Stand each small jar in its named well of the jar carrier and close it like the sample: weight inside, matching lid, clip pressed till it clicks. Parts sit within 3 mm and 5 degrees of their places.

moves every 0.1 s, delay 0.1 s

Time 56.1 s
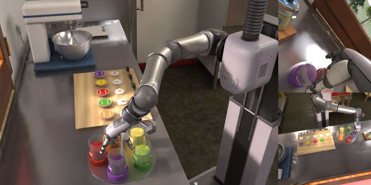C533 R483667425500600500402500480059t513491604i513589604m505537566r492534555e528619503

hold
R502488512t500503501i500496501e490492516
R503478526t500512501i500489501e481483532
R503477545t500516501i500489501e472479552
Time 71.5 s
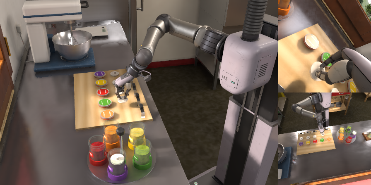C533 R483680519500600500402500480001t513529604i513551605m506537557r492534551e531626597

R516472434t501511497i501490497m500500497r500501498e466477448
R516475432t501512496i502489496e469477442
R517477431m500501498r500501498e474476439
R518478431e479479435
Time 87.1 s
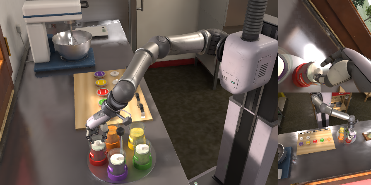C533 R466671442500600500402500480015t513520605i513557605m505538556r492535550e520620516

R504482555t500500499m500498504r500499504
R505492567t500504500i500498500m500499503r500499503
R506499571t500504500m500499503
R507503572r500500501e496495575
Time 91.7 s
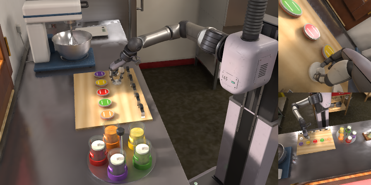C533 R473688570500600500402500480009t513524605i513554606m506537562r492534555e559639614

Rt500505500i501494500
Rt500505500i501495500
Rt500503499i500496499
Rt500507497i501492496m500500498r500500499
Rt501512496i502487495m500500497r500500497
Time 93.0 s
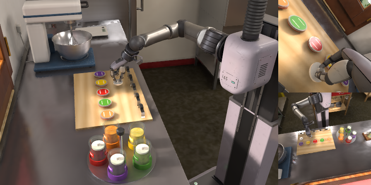C533 R475682558500600500402500480002t513528604i513548605m506537556r492534550e555637613

R517483429
R517483428m500500498r500501498
R517484428
R517484428
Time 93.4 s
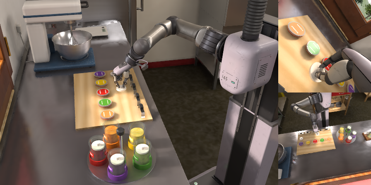C533 R481676535500600500402500480002t513528604i513548605m506537555r492534548e541630605

R517484428
R517484428t502512496m500501499r500501500
R517485428
R518486428
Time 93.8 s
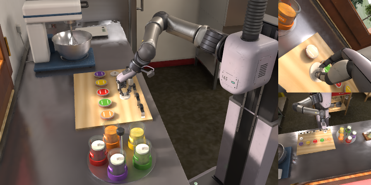C533 R486671511500600501402500480002t513528604i513548605m506537553r492535547e525619589

R518487428e474478433
R518487428e480482432
R518489428e486486430
R518490429499499500500e492489431
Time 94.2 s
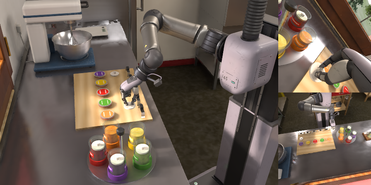C533 R492667487500600501402500480003t513528604i513548605m506538553r492536547e516611567

R517496436e497494437
R514501446e500498447
R510503465e501501465
hold
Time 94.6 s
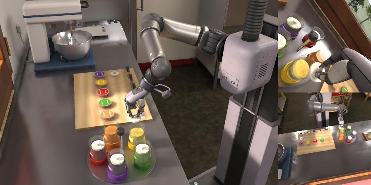C533 R497665465500600500402500479003t513528604i513548605m506538553r492536547e514608545

hold
hold
hold
hold
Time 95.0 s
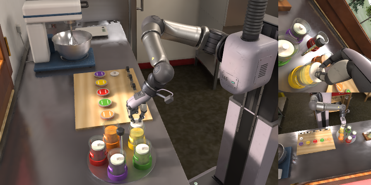C533 R499666461500600500402500479003t513528604i513548605m506538553r492536547e515608541

hold
R501499501
hold
hold
hold
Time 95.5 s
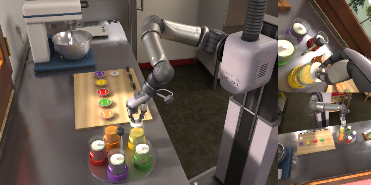C533 R499666461500600500402500479003t513528604i513548605m506538553r492536547e515608541

hold
R502502499
R503506499
R503514499
R502520499
R501522499
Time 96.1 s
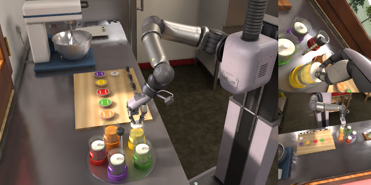C533 R499668461500600500402500479003t513528604i513548605m506538553r492536547e514609541

R501519499
R501512499
hold
hold
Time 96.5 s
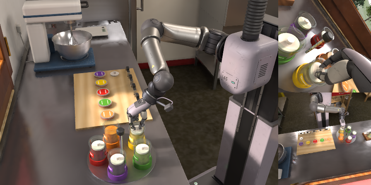C533 R499674461500600500402500479003t513528604i513548605m506538553r492536547e514611539

hold
hold
Rt501506498i501494498
Rt500501500i500499500
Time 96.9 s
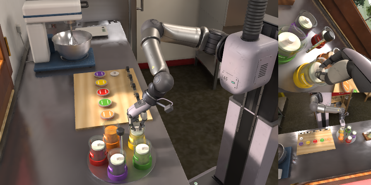C533 R499675461500600500402500479003t513528604i513548605m506538553r492536547e514612539

Rt500499500i500502500
Rt500498500i500503500
Rt500497500i499504500
Rt500496500
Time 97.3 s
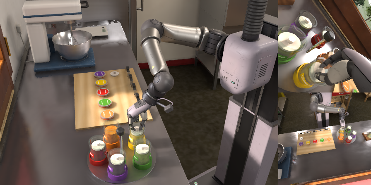C533 R499675461500600500402500479006t513525604i513551606m506538553r492536547e514612539

Rt500498500i499504500m500500501
Ri500504500
Ri499505500
R501500500
R501492501t500497500i499506500
R500479502t500496500e501493505
R498472513t500493500i500509500m500499503r500499504e501491517
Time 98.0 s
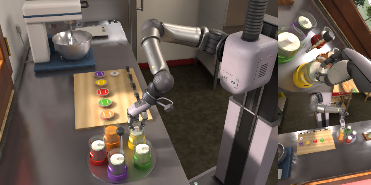C533 R499674461500600500402500479010t513524604i512556605m506538554r492536547e514611539

R494476532t500497500i500503500m500500505e500494537
R490485550i500500501m500500505r500499505
R488494562m499500505r500499504
R487500566i500498500r500499504
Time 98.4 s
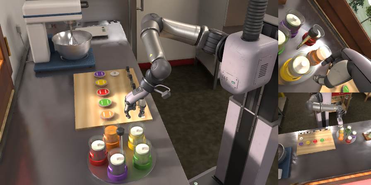C533 R496667472500600500402500479016t513520604i512560606m506538559r492535552e514609549

R487503567501500500500
R487505566m500500501e518517566
R487506566m500500501e523522565
R487508566e528527563
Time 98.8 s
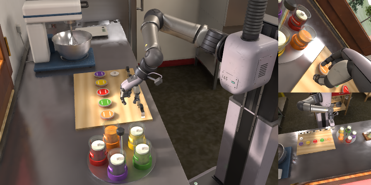C533 R491668494500600500402500479015t513520604i513558605m505537561r492534555e518612572

R486508566m500500501
R486508566
R487508566
R487508566
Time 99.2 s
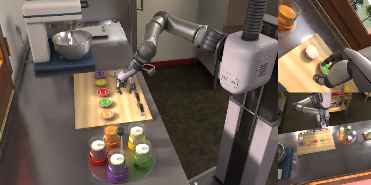C533 R486670517500600500402500479015t513520604i512559605m505537562r492534555e528621593

R487509567
R486508566
R486508567
R486508566
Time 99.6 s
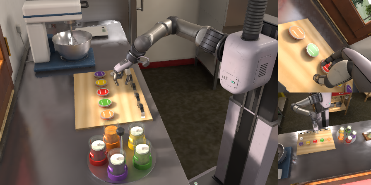C533 R481673539500600500402500479015t513520604i512559605m505537562r492534555e543631607

R486508566
R486508566
R486508566
R486508567
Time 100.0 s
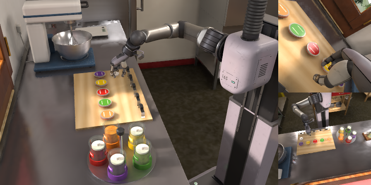C533 R476676562500600500402500479015t513520604i513559605m505537562r492534555e556639613

R486508567
R487508563
R489507555
R492505541
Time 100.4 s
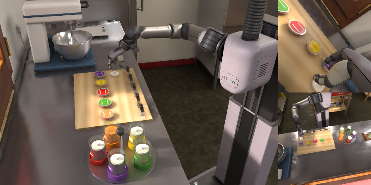C533 R471679584500600500402500479015t513520604i512559605m505537562r492534555e563642614

R495502523
hold
hold
hold
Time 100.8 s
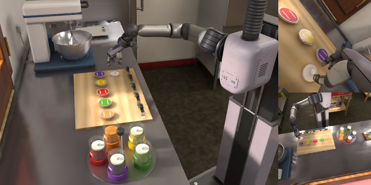C533 R469680592500600500402500479015t513520604i513559605m505537562r492534555e564643615

hold
hold
hold
R500499498
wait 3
R499510498
R498520498
R499524498
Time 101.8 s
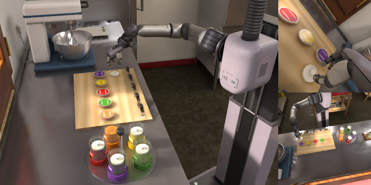C533 R468681592500600500402500479015t513520604i513559605m505537562r492534555e563642615

R500521499
R500514499
hold
hold
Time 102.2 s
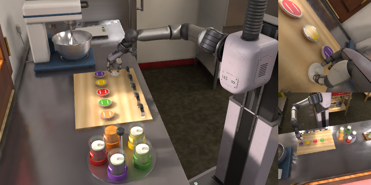C533 R468688591500600500402500479015t513520604i513559605m505537562r492534555e563643614

Rt500503500i500496500
R501499499t500504500i500495500
Ri500495500
Rt500503500i501495500
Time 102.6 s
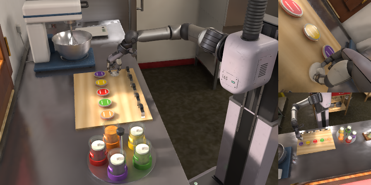C533 R468689591500600500402500479012t513522604i513556605m505537562r492534555e563643614

Rt500503500i501495500
Ri501495500
Rt499503500i500495500
Rt500503500
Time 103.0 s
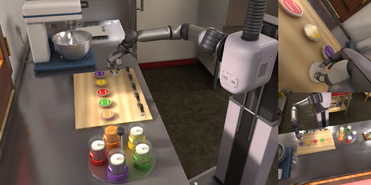C533 R468689591500600500402500479005t513526604i514550606m505537562r492534555e563643614

Rt500499500i500498499
Rt501504499i501494498
Rt501509497i502490496m500500497r500500498
Rt501513496i502488495
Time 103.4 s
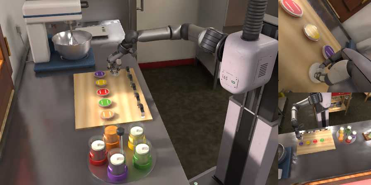C533 R468689591500600500402500479004t513525604i513548605m505537562r492534555e563643614

R500498497i502489496r500500497
R500490488m500500497
R501482475r500500498
R502479458m500500497r500500498
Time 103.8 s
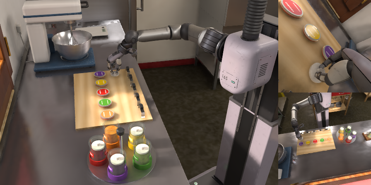C533 R468688590500600500402500479002t513527604i514547605m505537559r492534552e563642614

R503481444i501489496r500500498
R503483435m500500498r500500498
R503486432
R503486431t502512497m500500498r500501498
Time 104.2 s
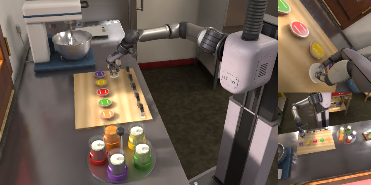C533 R469682574500600500402500479002t512527604i513547605m505537556r492534550e558640614

R503487431
R503487431
R503488430m500501498r500501499
R504488431
